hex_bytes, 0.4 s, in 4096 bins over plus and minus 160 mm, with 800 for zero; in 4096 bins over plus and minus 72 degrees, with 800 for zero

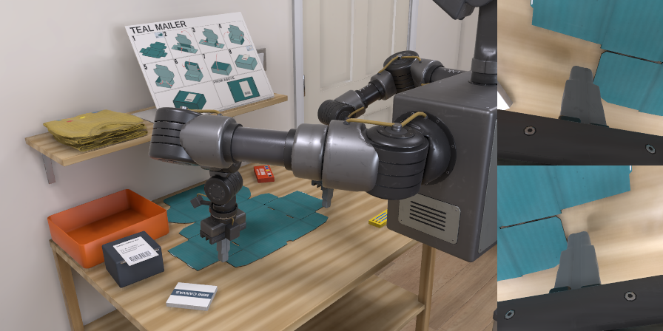R 201 678 1360, -9 99 10, 74 0 67, 0. L -103 679 1087, -9 99 10, 74 0 67, 0. Camera 714, -2 37 93, 100 6 0

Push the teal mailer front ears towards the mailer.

7ED7D08DB800800800FFF7E98348D17F980C800FF7
